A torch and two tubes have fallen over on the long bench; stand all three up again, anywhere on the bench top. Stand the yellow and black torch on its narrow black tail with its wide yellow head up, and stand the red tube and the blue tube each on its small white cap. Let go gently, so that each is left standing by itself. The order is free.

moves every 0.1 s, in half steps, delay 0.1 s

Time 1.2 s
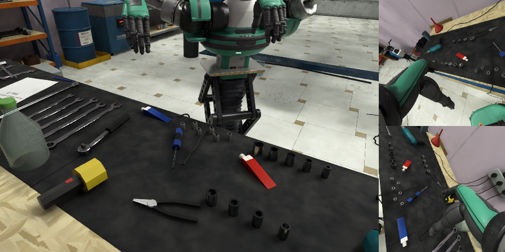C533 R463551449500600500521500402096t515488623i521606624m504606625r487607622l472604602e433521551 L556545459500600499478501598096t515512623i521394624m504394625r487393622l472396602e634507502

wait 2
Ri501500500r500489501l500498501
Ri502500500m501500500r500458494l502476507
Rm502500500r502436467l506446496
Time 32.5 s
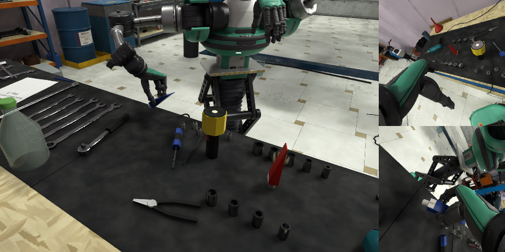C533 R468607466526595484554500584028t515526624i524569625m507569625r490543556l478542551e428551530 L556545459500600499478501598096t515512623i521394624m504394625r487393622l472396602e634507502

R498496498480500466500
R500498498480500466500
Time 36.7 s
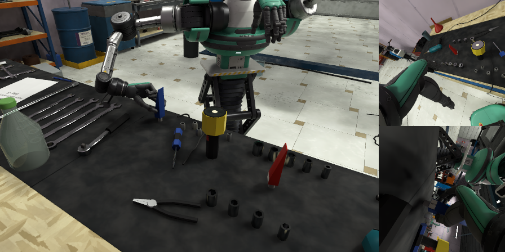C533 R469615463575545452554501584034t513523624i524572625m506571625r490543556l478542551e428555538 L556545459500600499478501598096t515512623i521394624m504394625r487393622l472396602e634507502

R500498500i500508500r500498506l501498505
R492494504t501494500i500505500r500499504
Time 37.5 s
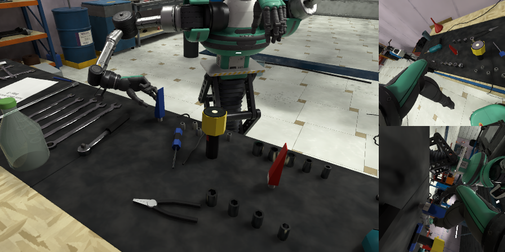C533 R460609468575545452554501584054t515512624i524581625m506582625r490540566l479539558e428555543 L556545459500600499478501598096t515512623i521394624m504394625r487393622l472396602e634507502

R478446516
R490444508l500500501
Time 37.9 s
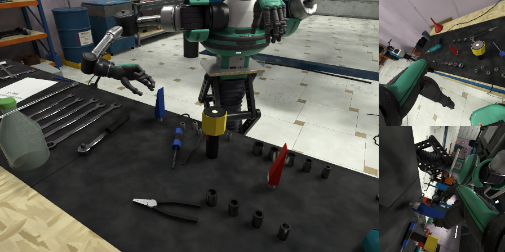C533 R457598471575545452554501584054t515512624i524581625m506582625r490540566l478539559e429553548 L556545459500600499478501598096t515512623i521394624m504394625r487393622l472396602e634507502

R508472498
R504486498
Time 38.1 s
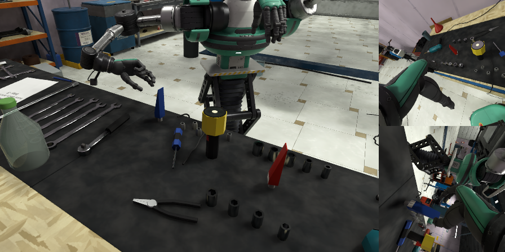C533 R457594471575545452554501584054t515512624i524581625m506582625r490540566l478539559e429553549 L556545459500600499478501598096t515512623i521394624m504394625r487393622l472396602e634507502

hold
hold
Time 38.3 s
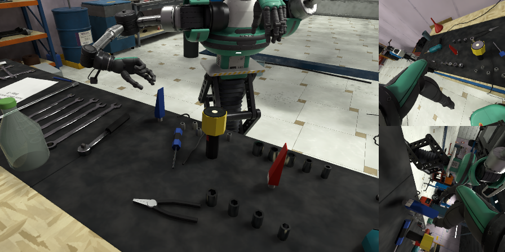C533 R458593471575545452554501584054t515512624i524581625m506582625r490540566l478539560e429554550 L556545459500600499478501598096t515512623i521394624m504394625r487393622l472396602e634507502

hold
hold
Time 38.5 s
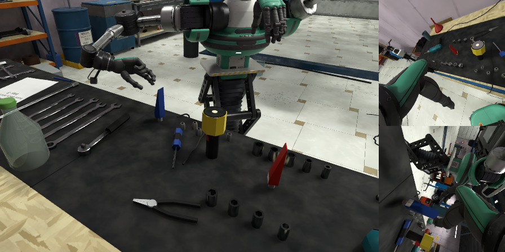C533 R458593471575545452554501584054t515512624i524581625m506582625r490540566l478539560e429554550 L556545459500600499478501598096t515512623i521394624m504394625r487393622l472396602e634507502

hold
hold
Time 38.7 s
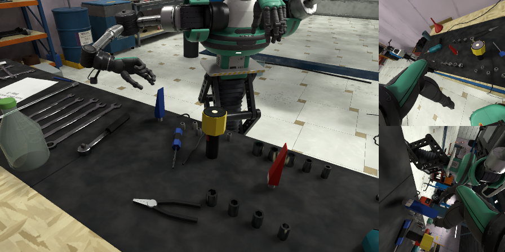C533 R458593471575545452554501584054t515512624i524581625m506582625r490540566l478539560e429554550 L556545459500600499478501598096t515512623i521394624m504394625r487393622l472396602e634507502

hold
hold
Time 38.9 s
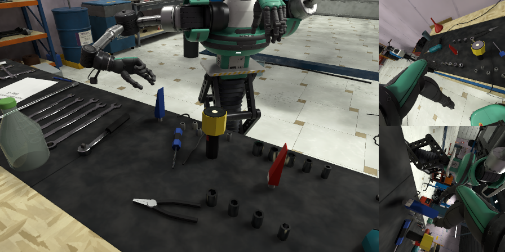C533 R458593471575545452554501584054t515512624i524581625m506582625r490540566l478539560e429554550 L556545459500600499478501598096t515512623i521394624m504394625r487393622l472396602e634507502

done
